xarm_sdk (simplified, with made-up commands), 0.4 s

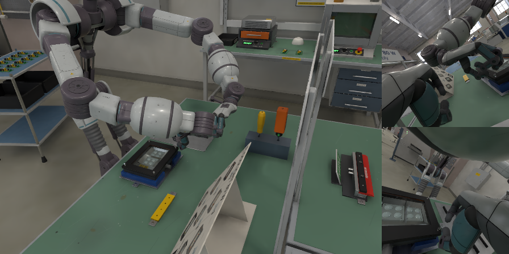R 642 -175 876, -27 16 -95, -82 47 31, 5, tips 24 40 134, 26 76 135, 9 54 92. L 797 -103 904, 10 -56 -83, -14 81 -57, 5, tips 24 -40 133, 27 -76 135, 9 -55 93. Base. Camera 1210 -995 1550, -44 73 -51, 87 50 -3
right.set_servo_cartesian([642.4, -174.6, 875.7, 161.7, 0.4, -119.9])
right.set_gripper_position(34)
right.move_thumb(24.3, 40.0, 133.6)
right.move_index(26.4, 76.3, 135.3)
right.move_middle(8.8, 54.0, 92.3)
left.set_servo_cartesian([797.0, -102.6, 904.2, -145.6, 0.1, -170.1])
left.set_gripper_position(34)
left.move_thumb(24.2, -40.2, 133.0)
left.move_index(26.5, -76.1, 135.3)
left.move_middle(8.5, -54.6, 92.8)
base.move(0.0, 0.0, 0.0)

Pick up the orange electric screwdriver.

right.set_servo_cartesian([645.6, -168.3, 883.7, 161.6, 0.3, -119.9])
right.set_gripper_position(35)
right.move_thumb(24.4, 40.0, 133.6)
right.move_middle(8.8, 54.0, 92.5)
left.set_servo_cartesian([797.0, -102.4, 903.9, -145.6, 0.0, -170.1])
left.set_gripper_position(29)
left.move_thumb(24.3, -40.3, 133.0)
left.move_index(26.3, -75.9, 135.2)
left.move_middle(8.5, -54.2, 92.3)
base.move(-0.1, 0.0, 0.0)
